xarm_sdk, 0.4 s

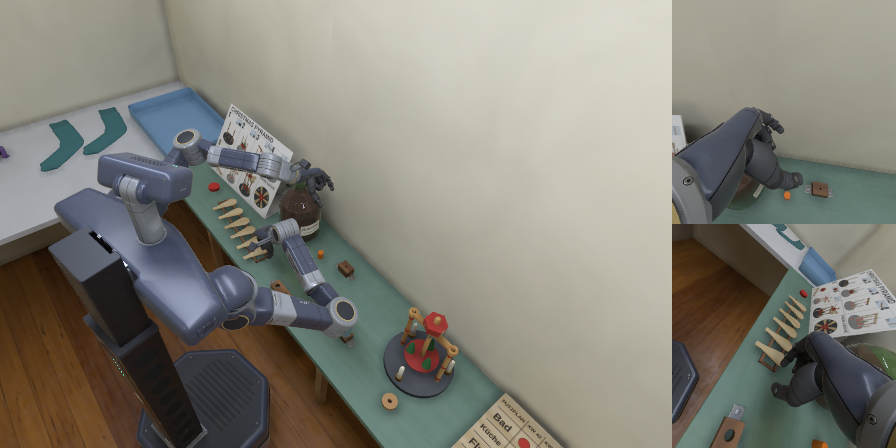R 389 11 103, 0 1 -100, 25 97 1, 16, tips 15 25 124, 15 68 125, 7 43 74, -10 40 66, -22 39 59. L 580 -86 303, 17 -57 -80, -97 -26 -3, 48, tips 15 -4 125, 15 -90 126, 6 -44 74, -10 -40 66, -21 -39 59. Base. Camera -254 -744 1304, 55 40 -73, 64 -77 6
right.set_servo_cartesian([389.4, 10.8, 103.1, 179.2, 0.1, 165.3])
right.set_gripper_position(137)
right.move_thumb(14.7, 25.2, 124.4)
right.move_index(15.1, 68.3, 125.3)
right.move_middle(6.5, 43.2, 74.0)
right.move_ring(-10.1, 39.9, 65.9)
right.move_little(-21.7, 39.5, 59.5)
left.set_servo_cartesian([580.2, -86.0, 302.8, -178.1, -36.4, -76.3])
left.set_gripper_position(426)
left.move_thumb(15.1, -3.8, 124.7)
left.move_index(14.9, -89.9, 125.6)
left.move_middle(6.5, -43.9, 73.8)
left.move_ring(-10.0, -40.5, 66.0)
left.move_little(-21.1, -39.1, 59.4)
base.move(0.0, 0.0, 0.0)

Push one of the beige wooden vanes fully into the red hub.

right.set_servo_cartesian([389.6, 10.6, 103.0, 179.1, 0.0, 165.3])
right.set_gripper_position(135)
right.move_thumb(14.6, 25.3, 124.4)
right.move_index(15.1, 68.5, 125.1)
right.move_middle(6.5, 43.3, 74.2)
right.move_ring(-10.1, 39.8, 65.9)
right.move_little(-21.8, 39.6, 59.0)
left.set_servo_cartesian([580.4, -86.3, 302.6, -178.1, -36.3, -76.3])
left.set_gripper_position(428)
left.move_thumb(15.2, -3.9, 124.7)
left.move_index(14.9, -90.1, 125.6)
left.move_middle(6.5, -44.0, 73.4)
left.move_ring(-10.1, -40.5, 65.6)
left.move_little(-21.2, -39.1, 59.0)
base.move(19.2, 60.1, -0.5)
